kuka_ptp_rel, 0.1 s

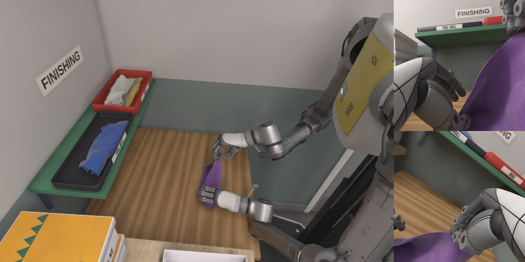R joints 0 12 -59 108 -40 -63 62, 459 12 182, 33 8 -94, 93 13 34, 0, tips 19 50 132, 25 59 135, 6 57 134, -11 55 131. L joints -4 20 -52 69 -104 -56 166, 469 116 63, 78 -27 -57, -63 -44 -64, 32, tips 15 -27 134, 25 -74 135, 7 -75 135, -11 -74 131. Torso joints 939. Base. Camera 363 647 885, 22 -71 -66, -94 -33 4

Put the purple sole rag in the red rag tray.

L: GRIP(29.2)
L: SET_thumb({thumb_x -0.2, thumb_y 3.8, thumb_z 0.9})
L: SET_index({index_x 0.0, index_y -1.1, index_z 0.0})
